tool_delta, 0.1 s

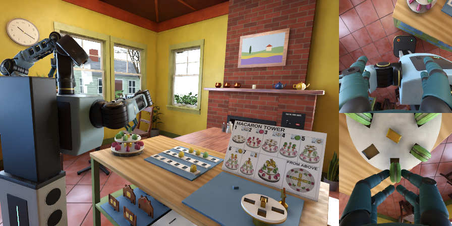R -275 304 1277, 1 99 17, -100 0 5, 18, tips 19 -17 130, 19 17 131, -19 9 128, -19 -9 128. L -567 -2 949, 0 100 0, 94 0 -35, 112, tips 19 66 131, 19 -66 131, -19 -66 131, -19 66 131. Base. Camera 451, 0 14 99, 100 -3 0

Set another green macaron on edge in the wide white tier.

R501498501500500500485t500505499i500491497m500499500r500500500 L500500500500500500500 B500500500
